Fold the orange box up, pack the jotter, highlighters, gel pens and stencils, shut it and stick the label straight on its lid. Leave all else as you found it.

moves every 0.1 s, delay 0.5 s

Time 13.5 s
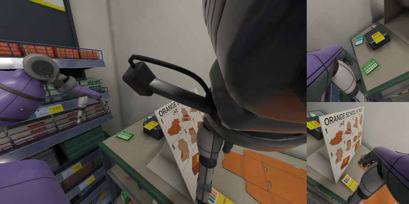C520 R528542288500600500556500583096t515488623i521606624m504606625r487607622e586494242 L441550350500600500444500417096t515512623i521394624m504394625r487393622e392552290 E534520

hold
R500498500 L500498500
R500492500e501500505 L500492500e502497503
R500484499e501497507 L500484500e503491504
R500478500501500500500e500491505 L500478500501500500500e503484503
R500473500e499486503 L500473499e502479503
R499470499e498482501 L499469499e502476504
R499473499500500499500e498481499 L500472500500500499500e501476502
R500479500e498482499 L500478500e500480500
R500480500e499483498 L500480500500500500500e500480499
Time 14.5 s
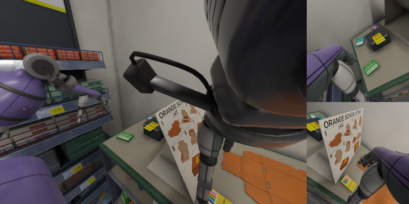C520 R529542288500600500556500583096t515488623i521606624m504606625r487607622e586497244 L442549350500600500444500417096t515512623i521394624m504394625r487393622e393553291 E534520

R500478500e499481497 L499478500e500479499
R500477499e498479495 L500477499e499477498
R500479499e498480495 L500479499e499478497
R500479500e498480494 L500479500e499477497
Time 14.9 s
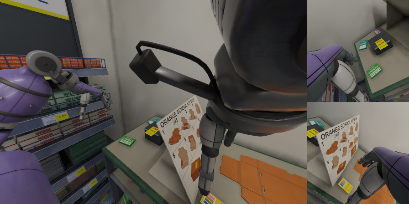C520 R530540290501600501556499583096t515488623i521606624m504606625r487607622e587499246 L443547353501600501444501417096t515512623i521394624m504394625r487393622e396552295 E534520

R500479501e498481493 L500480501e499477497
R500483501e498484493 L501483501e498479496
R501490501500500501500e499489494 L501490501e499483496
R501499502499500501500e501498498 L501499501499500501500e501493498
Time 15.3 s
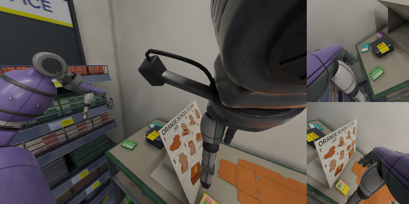C520 R532540293501600501556499583096t515488623i521606624m504606625r487607622e588500248 L445548355501600501444501417096t515512623i521394624m504394625r487393622e397553298 E534520

hold
hold
L499498500
hold
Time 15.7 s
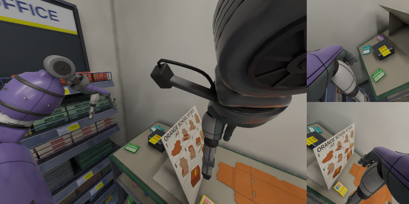C520 R535542297501600501556499583096t515488623i521606624m504606625r487607622e590504249 L448550360501600501444501417096t515512623i521394624m504394625r487393622e400555301 E534520

R500499499
R499500499500500501500
R496503499498499504500
R490507497496497508500
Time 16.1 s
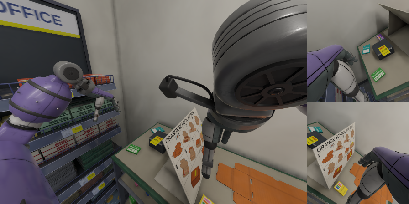C520 R536547300500600500556500583096t515488623i521606624m504606625r487607622e592508251 L449554362500600500444499417096t515512623i521394624m504394625r487393622e401557302 E534520

R484510495494495512500e505510501
R478512492492494517500e508513500
R472512490490494522500e510517500
R467510487488494527500e511523501
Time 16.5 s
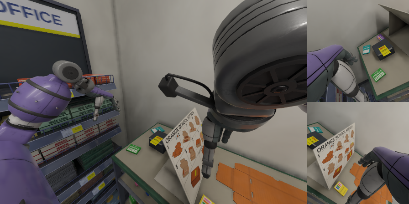C520 R536546300499600500556500583096t515488623i521606624m504606625r487607622e592507251 L449554362500600500444500417096t515512623i521394624m504394625r487393622e401557302 E534520

R463504484488494531500e511526500
R460498482486494536500e513531498
R459488481485495541500e513534497
R461475483483497546500e513538495
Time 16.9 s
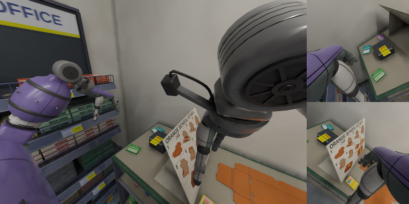C520 R529550297483598491549516586096t515488623i521606624m504606625r487607622e594512252 L449554362500600500444500417096t515512623i521394624m504394625r487393622e401557302 E534520

R468463488482500548500e512541494
R477450495481504551500e511542491
R491441504479507554500e511545488
R509436516477511556500e509547484
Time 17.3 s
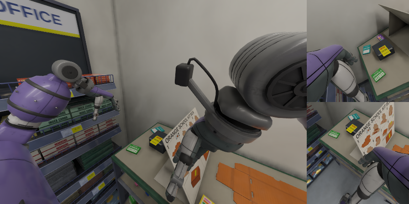C520 R513552290446579472527548583096t515488623i521606624m504606625r487607622e598522252 L449553362500600500444500417096t515512623i521394624m504394625r487393622e401557302 E534520

R530437529474515557500e507548481
R550447542472519556500e506547478
R570463553469522555500e504547475
R587484561467524553500e501546472
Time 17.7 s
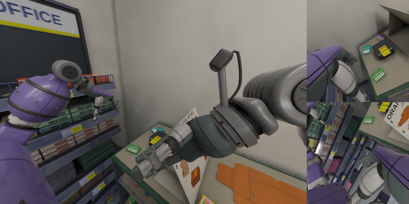C520 R497535284411520459485572568096t515488623i521606624m504606625r487607622e603538249 L449553362500600500444500417096t515512623i521394624m504394625r487393622e401557302 E534520

R598510562465526549500e499542470
R604538559461527547500
R604565550459527545500e496538466
R601588538456524546500e493535466
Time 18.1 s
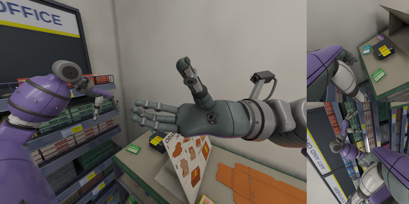C520 R508507296423439485441562552096t515488623i521606624m504606625r487607622e606556242 L449553362500600500444500417096t515512623i521394624m504394625r487393622e401557302 E534520

R591598525455517552500e490532470
R575592513461510560500e487528479
R558585505469506565500e485525485
R544581498475505566500e485523487
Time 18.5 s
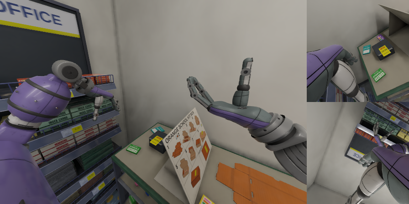C520 R555511326495414550423535553096t515488623i521606624m504606625r487607622e606577227 L449553362500600500444500417096t515512623i521394624m504394625r487393622e401557302 E534520

R531574491479506561500e485521488
R520568485481506557500e485519488
R512559482483506553500e486516488
R505551481485505549500e488514489
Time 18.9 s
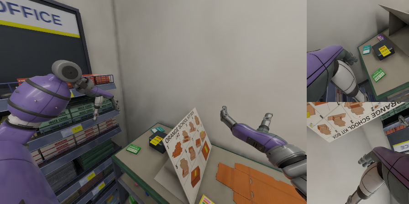C520 R589546336550467580418511556096t515488623i521606624m504606625r487607622e603586218 L449553362500600500444500417096t515512623i521394624m504394625r487393622e401557302 E534520

R501542482488505542500e489512490
R499534483490505537500e490510491
R498525485492504530500e492508492
R497520488493503524500e493506494
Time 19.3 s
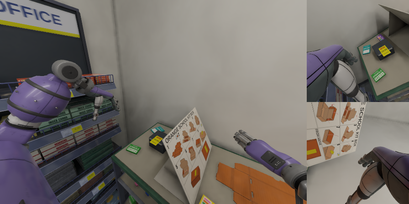C520 R604581333551543574436462566096t515488623i521606624m504606625r487607622e597595213 L449553362500600500444500417096t515512623i521394624m504394625r487393622e401557302 E534520

R497514491495502517500
R498508494497502511500
R499504497499501505500
R500501499500500502500
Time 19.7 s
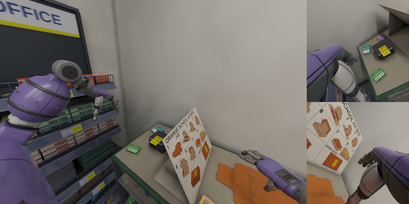C520 R603601325516578561472444578096t515488623i521606624m504606625r487607622e592600208 L449553362500600500444500417096t515512623i521394624m504394625r487393622e401557302 E534520

hold
hold
hold
E491508
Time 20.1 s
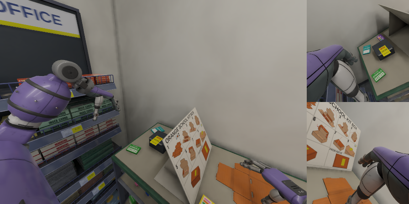C520 R601608320496584554490445583096t515488623i521606624m504606625r487607622e590602206 L449553362500600500444500417096t515512623i521394624m504394625r487393622e401557302 E534520

E467531
E434562
E405590
E390604
E398597
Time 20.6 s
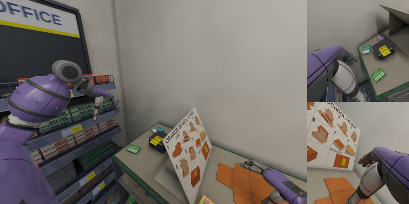C520 R601608320494584554491445583096t515488623i521606624m504606625r487607622e590602206 L449553362500600500444500417096t515512623i521394624m504394625r487393622e401557302 E534520

E425571
hold
hold
hold
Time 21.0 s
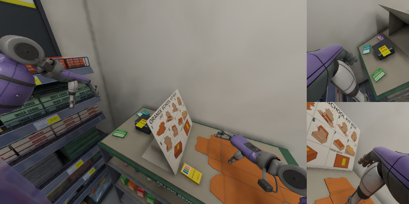C535 R574603344480584551470445578096t515488623i521606624m504606625r487607622e593597231 L416549344500600500468500405096t515512623i521394624m504394625r487393622e386552274 E518535

hold
hold
hold
hold
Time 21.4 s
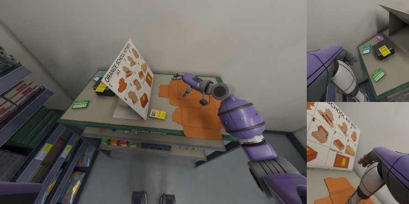C552 R536598363466584543447445565096t515488623i521606624m504606625r487607622e589592261 L386543315500600500498500400096t515512623i521394624m504394625r487393622e378547239 E501551

B500499500
B500496499
B499491499
B499486498
B499482498
B499478497
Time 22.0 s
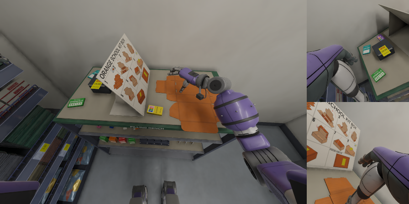C552 R535598364465584542447445564096t515488623i521606624m504606625r487607622e589592262 L385543314500600500500500400096t515512623i521394624m504394625r487393622e378547238 E500552

B498474497
B498471496
B498468496
B498466496
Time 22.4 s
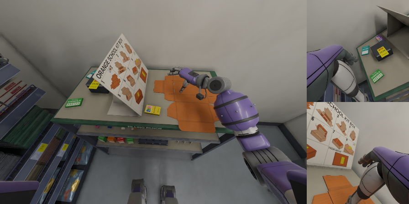C552 R535598364465584542447445564096t515488623i521606624m504606625r487607622e588592263 L385543314500600500500500400096t515512623i521394624m504394625r487393622e378547238 E500552

B498464496
B498462495
B497461495
B497461495
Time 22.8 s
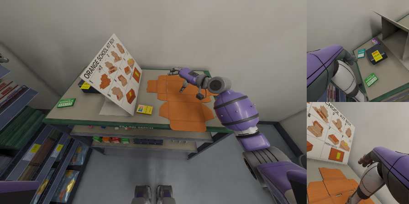C552 R535598364465584542447445564096t515488623i521606624m504606625r487607622e589592263 L385543314500600500500500400096t515512623i521394624m504394625r487393622e378547238 E500552

B497460495
B498461495
B498462495
B498464495
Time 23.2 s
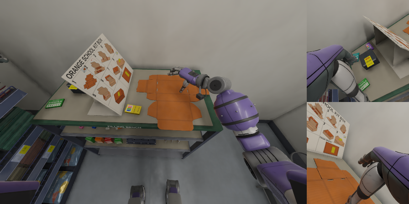C552 R535598364465584542447445564096t515488623i521606624m504606625r487607622e589592262 L385543314500600500500500400096t515512623i521394624m504394625r487393622e378547238 E500552

B497465496
B498469496
B498471497
B498475497
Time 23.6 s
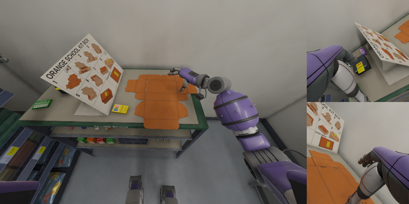C552 R535598364465584542447445564096t515488623i521606624m504606625r487607622e586592263 L385543314500600500500500400096t515512623i521394624m504394625r487393622e376547238 E500552

B499479497
B499482497
B499486498
B499491499
